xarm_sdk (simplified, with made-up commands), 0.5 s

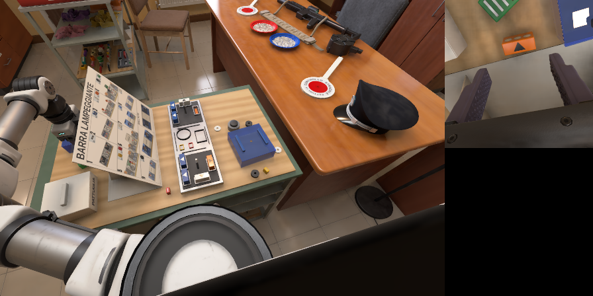R 760 351 124, 0 0 -100, 100 -2 0, 66. Base. Camera 239 -18 674, 54 -15 -83, -26 -97 0
arm.set_servo_cartesian([759.8, 351.3, 124.4, -179.9, 0.0, 88.8])
arm.set_gripper_position(509)
base.move(0.0, 0.0, 0.0)

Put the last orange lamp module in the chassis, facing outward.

arm.set_servo_cartesian([760.1, 351.1, 79.8, -180.0, -0.1, 88.8])
base.move(0.0, 0.1, 0.0)
